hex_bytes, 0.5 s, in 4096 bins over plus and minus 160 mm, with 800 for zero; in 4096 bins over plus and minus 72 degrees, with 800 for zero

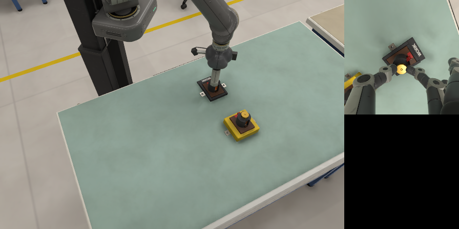R 156 834 719, 0 100 0, 20 0 98, 20, tips 0 -23 175, 30 113 166, 0 20 178, -30 113 166. Base. Camera 912, -2 84 55, 100 3 0

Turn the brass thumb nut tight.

7FC80680A800800E6BF7B80080080080076785A80080080080076684E800800800
